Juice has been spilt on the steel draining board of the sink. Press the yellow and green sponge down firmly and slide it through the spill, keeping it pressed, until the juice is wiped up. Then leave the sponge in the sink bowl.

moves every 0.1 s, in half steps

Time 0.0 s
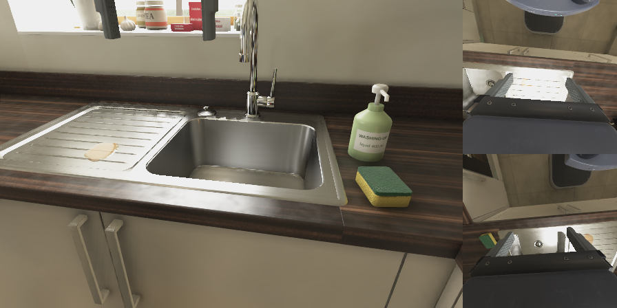C527 R479508339500600500402500520110e445471271 L391510366500600500402500520110e329469321

R497498498 L497498498
R508502499501500498500 L484500498
R526510500504498498500 L467502497
R550522501510496497500 L441504497
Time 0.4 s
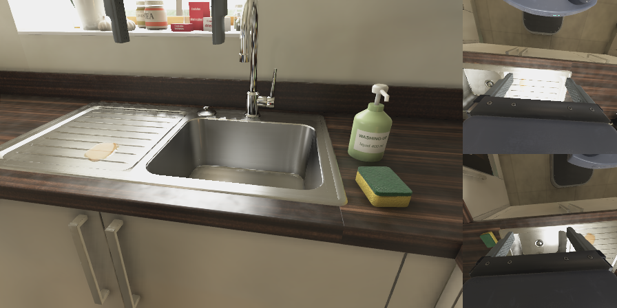C527 R482510339500600502402500519110e445471272 L387511366500600500402500520110e327468320

R570530505512496497500 L417504495
R589538507515496494500 L400504495
R593540508515494494500 L394506495
R596540507516494492500 L397506495
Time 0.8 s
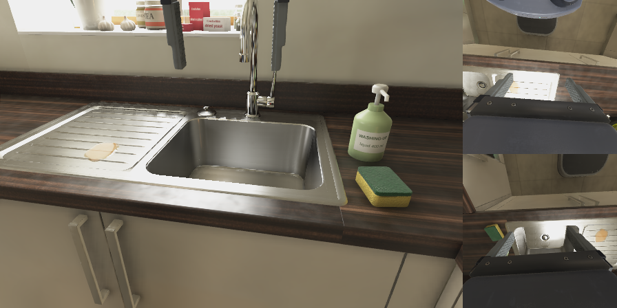C527 R501518341503599512401501516110e447471275 L367512365500600500402500520110e311467315

R598540509516494492500 L401506496
R599542507516494492500 L417504495
R599540507516494492500 L440504496
R601540508516494492500 L465502495
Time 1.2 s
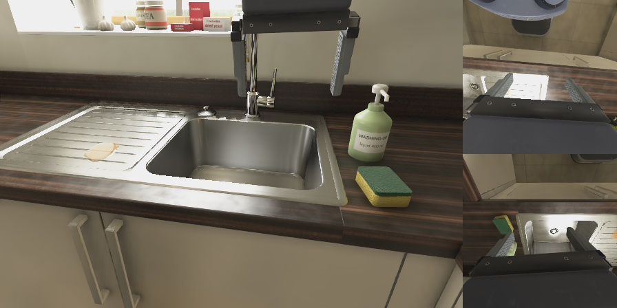C527 R521526343507597523401504512110e454474281 L352513365500600500402500520110e299469310

R601542508516494492500
R599542507516496492500
R601542508516496492500 L498498499
R595544512515496491500
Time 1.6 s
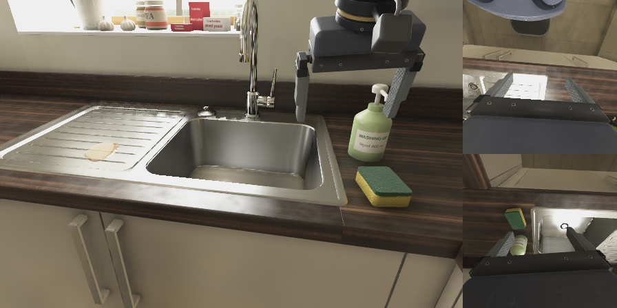C527 R542535345510594534401508509110e465480288 L351513365500600500402500520110e298469309

R592552516513496493500
R585558521511496493500
R579562526509496495500
R570566530507498495500
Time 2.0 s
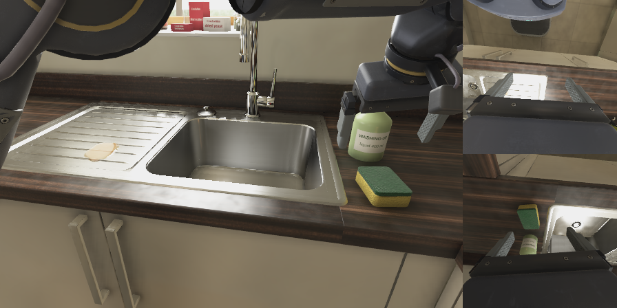C527 R560548350512591540401511506110e479493294 L351513365500600500402500520110e298469309

R561568533505500497500
R545556530
R528540522501500498500
R513520513
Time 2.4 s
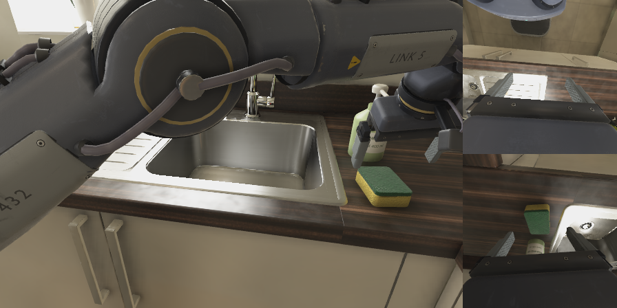C527 R569559355513590542401512506110e488507300 L351513365500600500402500520110e298469309

hold
R498498499
hold
hold
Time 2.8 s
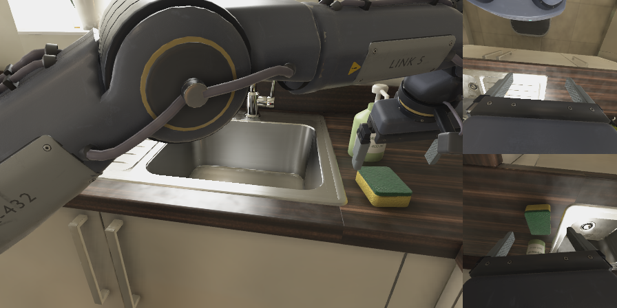C527 R569560356513590542401512506110e488508301 L351513365500600500402500520110e298469309

hold
hold
R497494498 L495498496
hold
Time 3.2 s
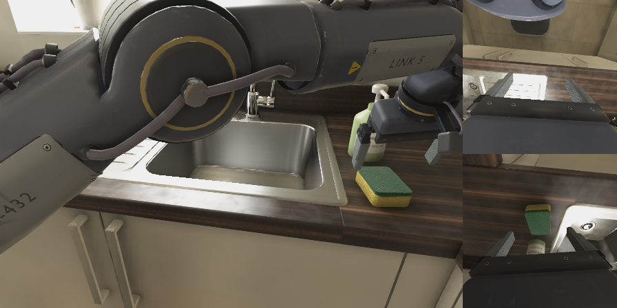C527 R569560356514590542401512506110e488508301 L351513365500600500402500520110e298469309

hold
R496498499
hold
R497502500500500500495
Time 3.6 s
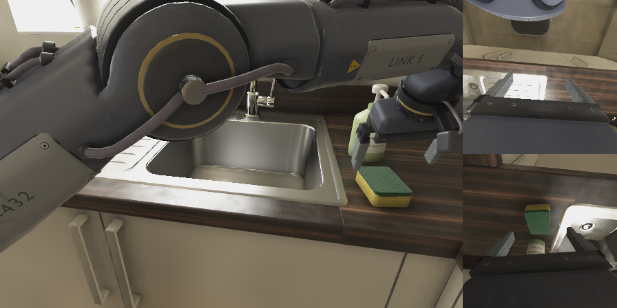C527 R569560356513590542401512506110e488508301 L351513365500600500402500520110e297469309

R501516508503500500500
R506536518507498501486
R509556527509498502500
R511564531512498502490
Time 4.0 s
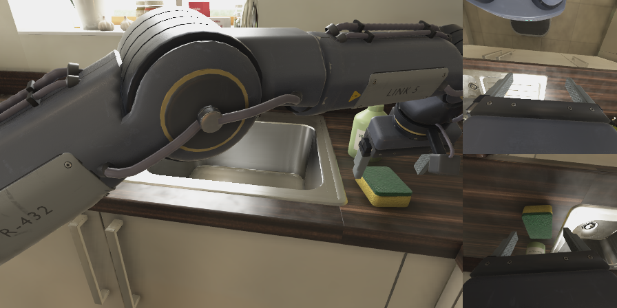C527 R570569360512588546401511506092e491512302 L351513365500600500402500520110e298469309

R509554527510498500500
R507536521507500501500
R501516511
hold
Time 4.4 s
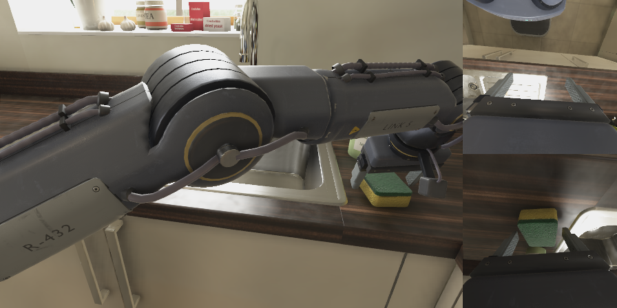C527 R572576364512586550401510506092e493519304 L351513365500600500402500520110e297469309

hold
R497498498500500500460
R497498498500500500460
R498498499500500500460
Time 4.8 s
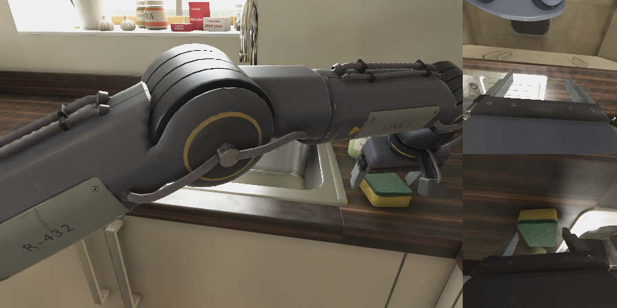C527 R572576364511586549401510506092e493519303 L351513365500600500402500520110e297469309

hold
hold
R497496498501500498460
R497496498501500498473
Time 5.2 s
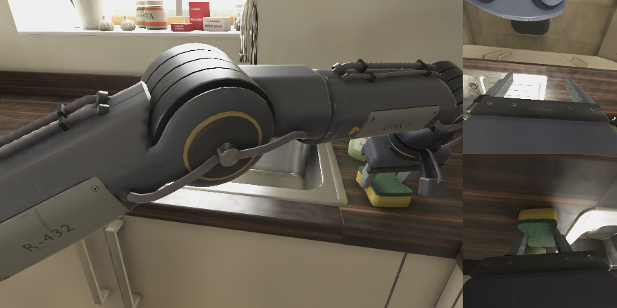C527 R572575364512586550401510506052e493519303 L351513365500600500402500520110e297469309

hold
hold
hold
R498496499
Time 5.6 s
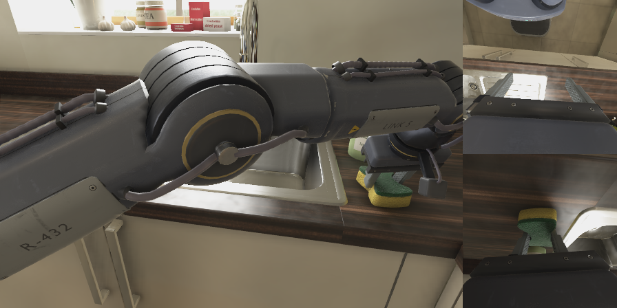C527 R572575364512586550401510506042e493519303 L351513365500600500402500520110e298469309

R496480499
R493460499
R482438504
R471432508
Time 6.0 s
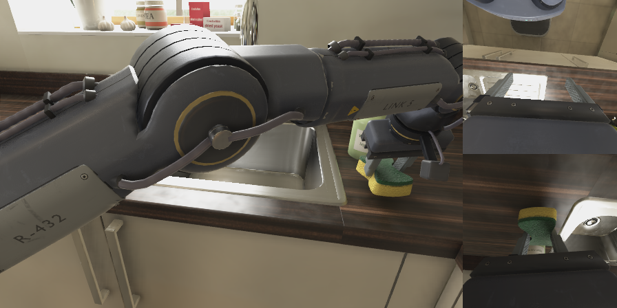C527 R570567364512586550401510506042e492516303 L351513365500600500402500520110e297469309

R468442508
R473462504
R485482503
hold
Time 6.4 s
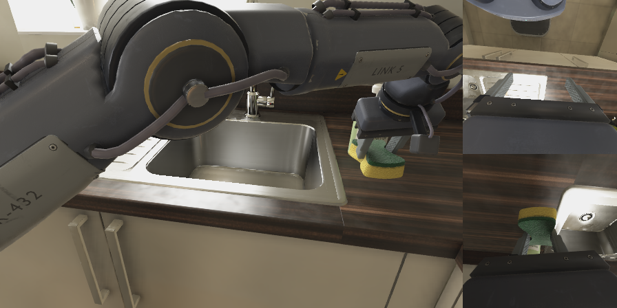C527 R566561366512586550401510506042e488508302 L351513365500600500402500520110e298469309

hold
hold
R479496504
R457498509499500502500
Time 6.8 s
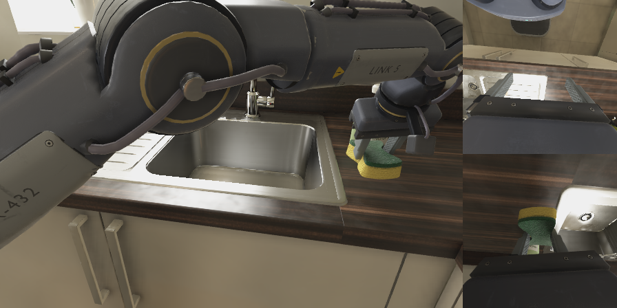C527 R564561366512586550401510506042e487507302 L351513365500600500402500520110e297469309

R428496517
R409498522500502503500
R398498526502504501500
R394498528500504503500
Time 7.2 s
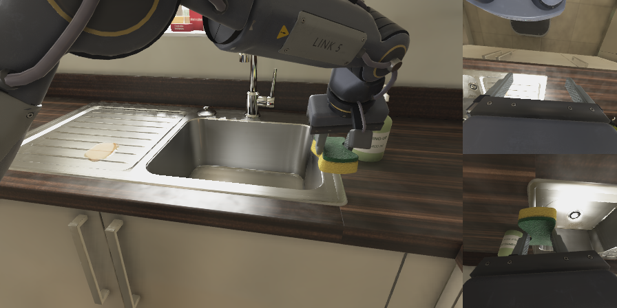C527 R546561371512586550401509508042e478493299 L351513365500600500402500520110e297469309

R391498528
R389500527500502503500
R391500528500504503500
R391500528500504503500
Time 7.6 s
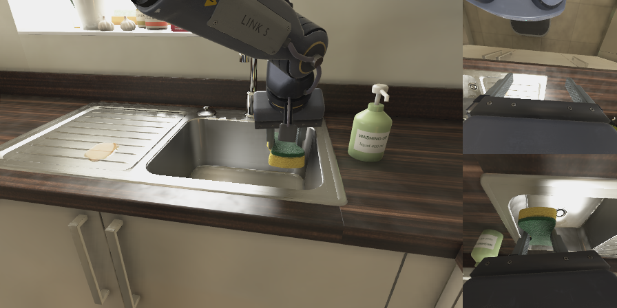C527 R524561378511586550401507511042e467483296 L351513365500600500402500520110e298469309

R391498528
R391498528500502503500
R391498528500504503500
R394500528500504503500
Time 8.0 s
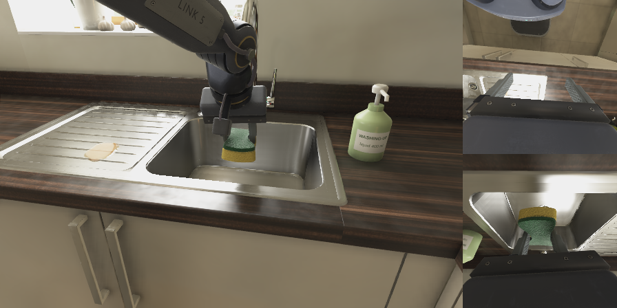C527 R502561384511586550401506513042e459478294 L351513365500600500402500520110e298469309

R394500528500502503500
R394500528499502504500
R392500527
R391500528500504503500
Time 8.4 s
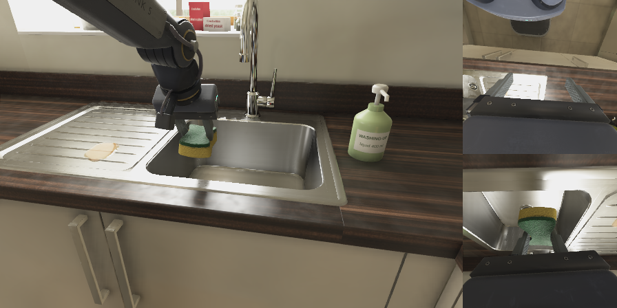C527 R480562390511586549401504514042e453475294 L351513365500600500402500520110e298469309

R394498528500504503500
R391500528500504503500
R391500528500504503500
R394500528500504503500
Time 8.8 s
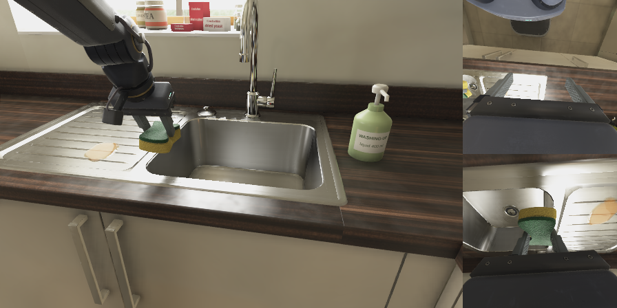C527 R458562396511586549402502517042e448473298 L351513365500600500402500520110e298469309

R392500530
R396502528500502503500
R407506524500504503500
R424516519
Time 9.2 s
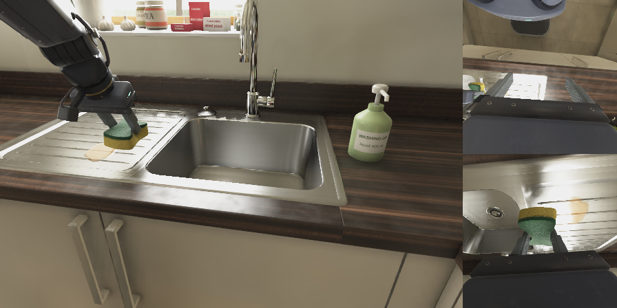C527 R438563402511587549402501520042e440473305 L351513365500600500402500520110e298469309

R451538510
R479556504502500501500
R493558499
R498546499
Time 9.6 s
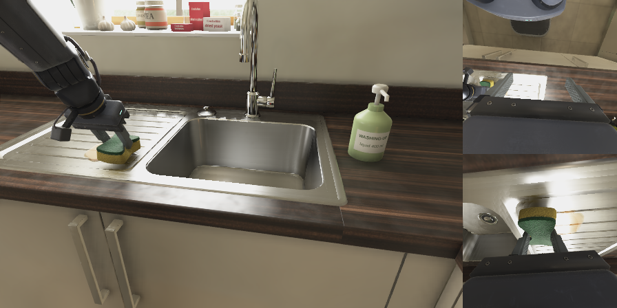C527 R433573403510587549402500520042e436474312 L351513365500600500402500520110e298469309

R500536497
R500530497500500500500
R500520497
hold
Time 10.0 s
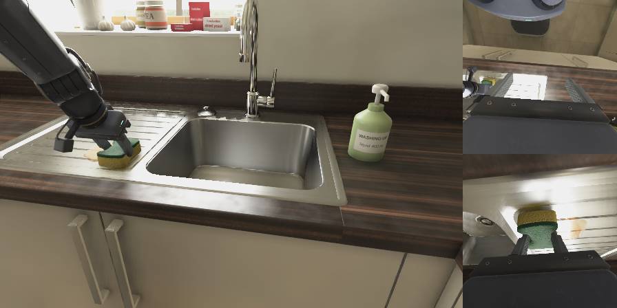C527 R433578403510586550402500520043e434475316 L351513365500600500402500520110e298469309

hold
hold
R483506499
R463506504
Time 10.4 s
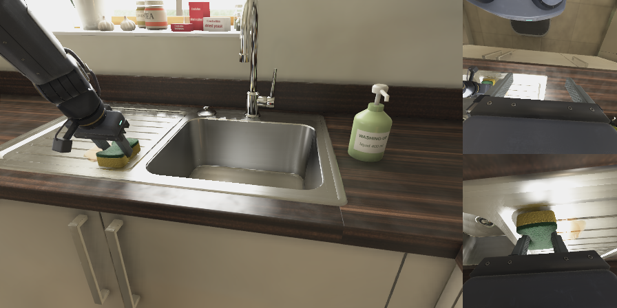C527 R431578403511586550402500520043e433475316 L351513365500600500402500520110e298469309

R444506509
R436506510e468506521
R430506511
R430506511
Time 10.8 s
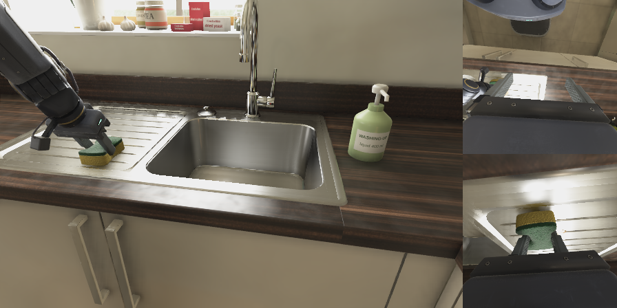C527 R419578406511586549402501520043e426476319 L351513365500600500402500520110e298469309

R429506510
R430506511
R430506511
R432506512
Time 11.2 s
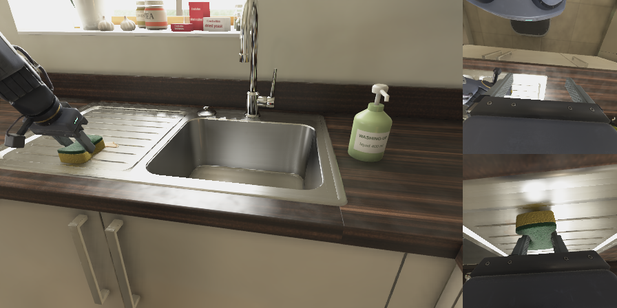C527 R406578409511586549402501520043e418477322 L351513365500600500402500520110e298469309

R438506517
R448506527
R472506542
R499506550
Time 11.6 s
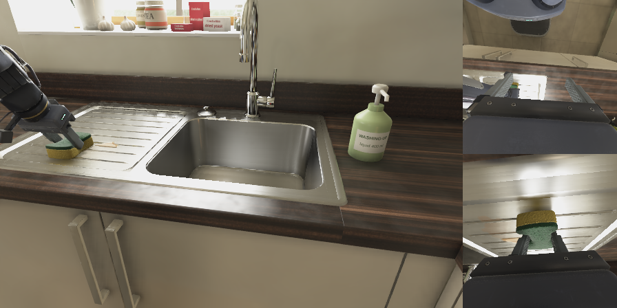C527 R398578416511586549402501520043e412480326 L350513365500600500402500520110e298469309

R530506539
R552506518
R566504501
R571504487
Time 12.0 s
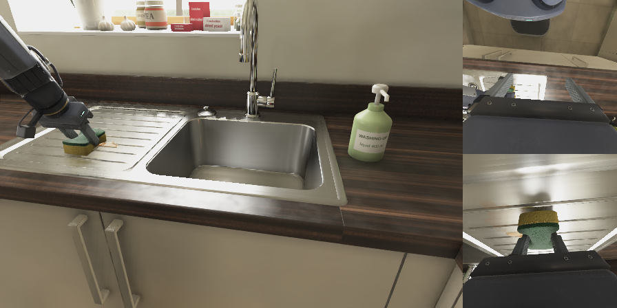C527 R407578419510586550402500520043e418482329 L350513365500600500402500520110e298469309

R572506483
R572506483
R572506483
R571506482
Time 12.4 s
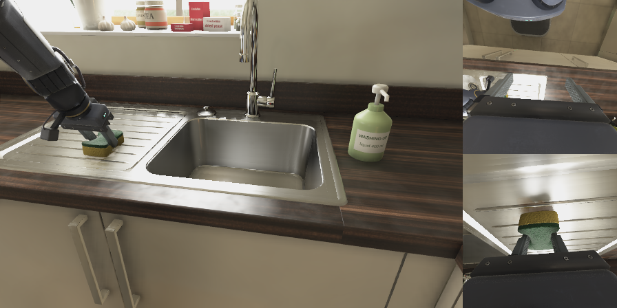C527 R420578417510586550402500520043e426480326 L350513365500600500402500520110e298469309

R573504482
R571506482
R561506484
R550506486
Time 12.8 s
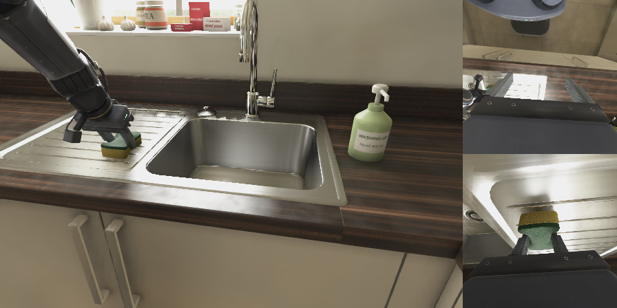C527 R432578414510586550402500520043e434480323 L351513365500600500402500520110e298469309

R533504490
hold
hold
hold
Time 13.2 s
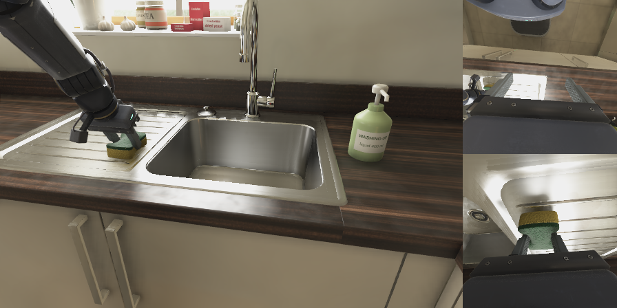C527 R435578414510586550402500520043e436479322 L351513365500600500402500520110e298469309

R508486496
R512464497
R523440503
R538426510
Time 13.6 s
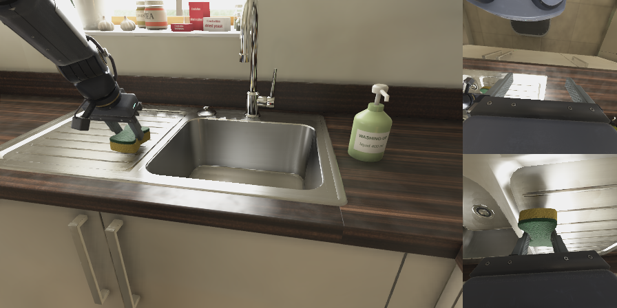C527 R438570414510587549402500520042e438478319 L351513365500600500402500520110e298469309

R563442517
R585466521
R601484527
R603494528
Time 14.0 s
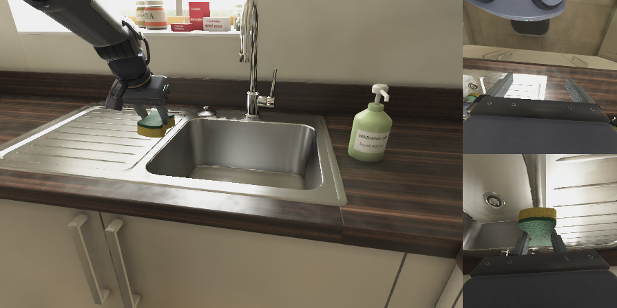C527 R456563419510587549402500520042e446480318 L351513365500600500402500520110e297469309

R604498529
R604502529
R606514528
R595532525
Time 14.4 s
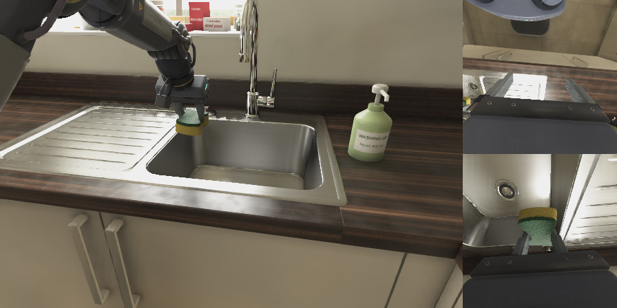C527 R477566425510587549402500520042e455488323 L351513365500600500402500520110e297469309

R572560519
R553584514
R525598507
R509604502
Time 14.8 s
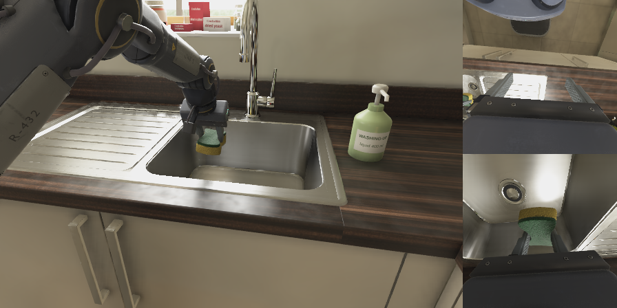C527 R487583428510587549402500520042e462498330 L351513365500600500402500520110e297469309

R500610497
R497610498
R498600499
R497594498
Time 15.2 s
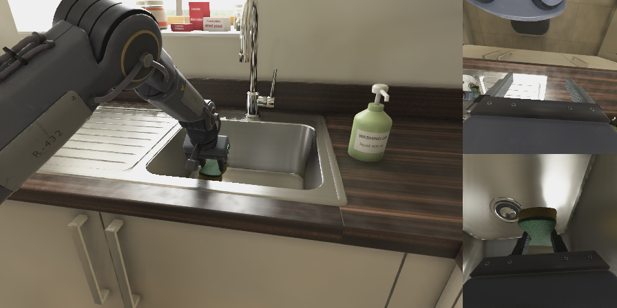C527 R487605428510587549402500520042e465508336 L351513365500600500402500520110e297469309

R498570499
R500554497
R500536497
R498532499
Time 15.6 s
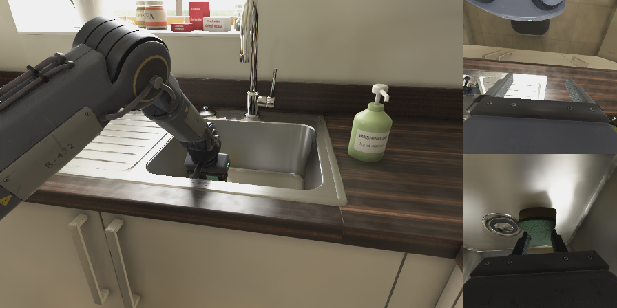C527 R487617428510587549402500520042e466515340 L351513365500600500402500520110e297469309

R498516499
R498506499
hold
hold
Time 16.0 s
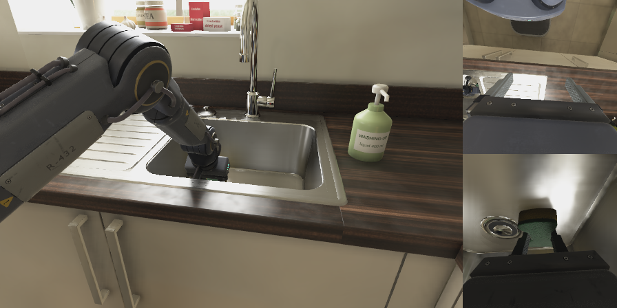C527 R487618428510586549402500520042e466517341 L351513365500600500402500520110e297469309

R498500499500500500540
R498500499500500500540
R498500499500500500540
R498500499500500500540
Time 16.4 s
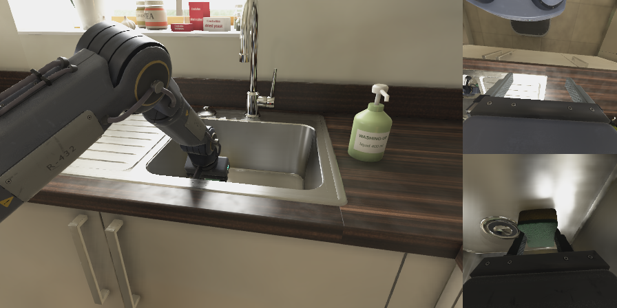C527 R487618428510586549402500520062e466517341 L351513365500600500402500520110e297469309

R498498499500500500530
hold
hold
hold
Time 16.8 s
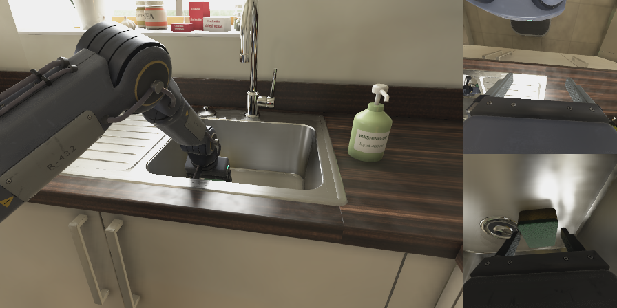C527 R487618428510586549402500520085e466517341 L351513365500600500402500520110e297469309

R500488497
R500472497
R498448499
R497424500
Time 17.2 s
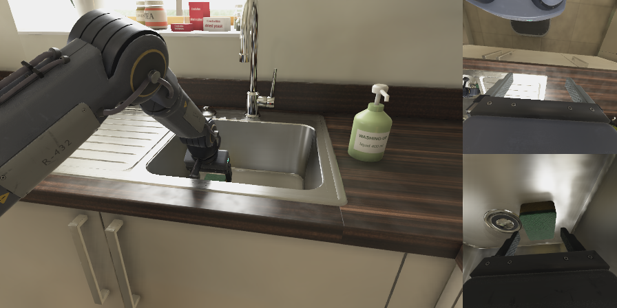C527 R487611428510586549402500520085e465513339 L351513365500600500402500520110e297469309

R498408499e497454472
R498398496
R499400489
R496398486
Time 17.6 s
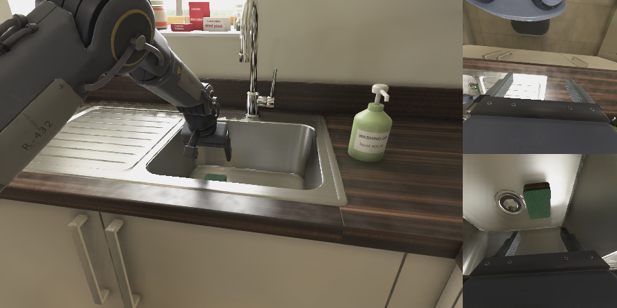C527 R487591427510586549402500520085e464503333 L351513365500600500402500520110e297469309

R495398478
R492402468
R492406458
R490406454
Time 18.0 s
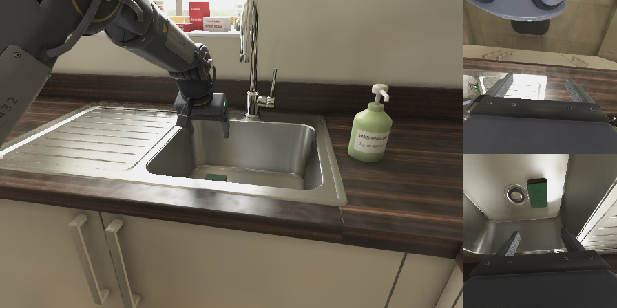C527 R485571420510586549402500520085e461491323 L351513365500600500402500520110e297469309

R489410453
R489418456
R493432464
R494450475
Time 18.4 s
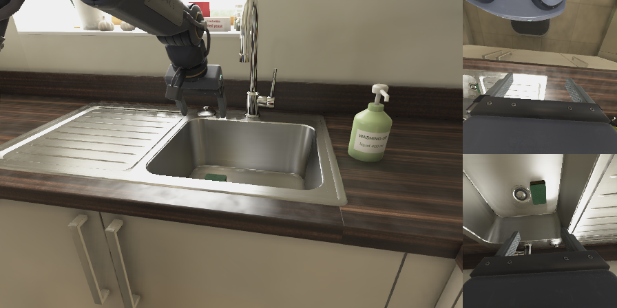C527 R484556412510586549402500520085e458483311 L351513365500600500402500520110e297469309

R494472485
R496488492
hold
hold
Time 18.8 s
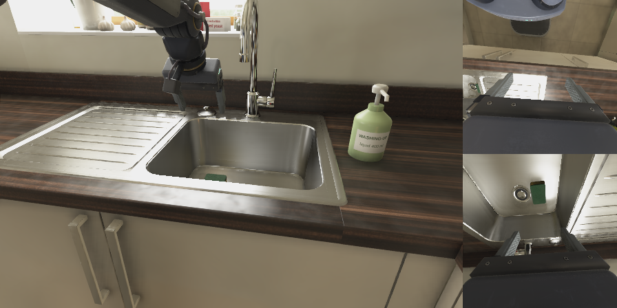C527 R483553411510586549402500520085e458481309 L351513365500600500402500520110e298469309

hold
hold
hold
hold
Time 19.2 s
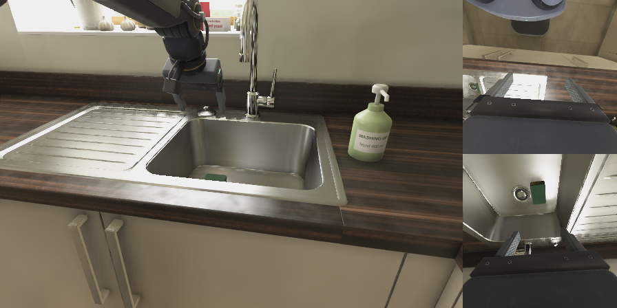C527 R483554411510586549402500520085e458481309 L351513365500600500402500520110e297469309

hold
hold
hold
hold
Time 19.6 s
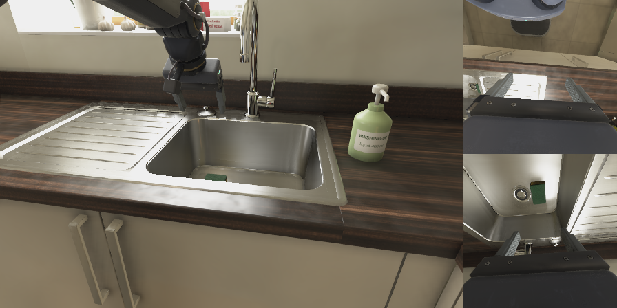C527 R483554411510586549402500520085e458481309 L351513365500600500402500520110e297469309

hold
hold
hold
hold
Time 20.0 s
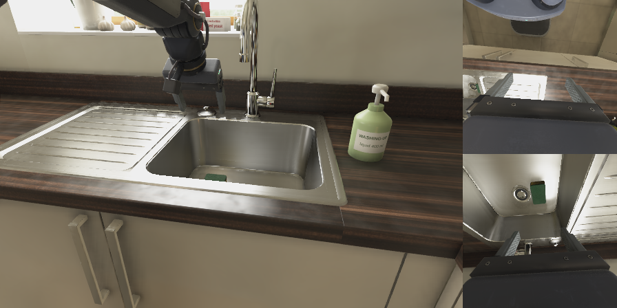C527 R483554411510586549402500520085e458481309 L351513365500600500402500520110e297469309

hold
hold
hold
hold
